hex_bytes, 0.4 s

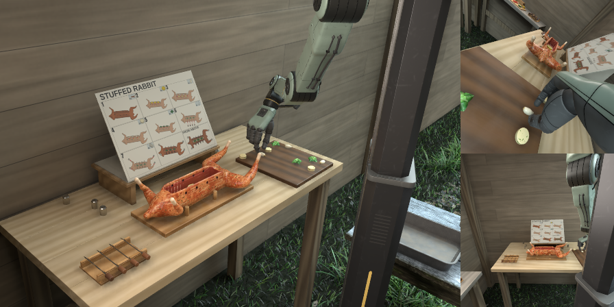R 159 787 1687, 0 100 0, -66 0 -75, 11, tips 19 35 148, 21 78 150, 8 52 89, -13 48 80. Base. Camera 839, 2 44 90, 100 -4 0

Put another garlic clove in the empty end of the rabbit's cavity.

85E80A8E37D07CB759E7F800800800800800800800800800800800800800800800
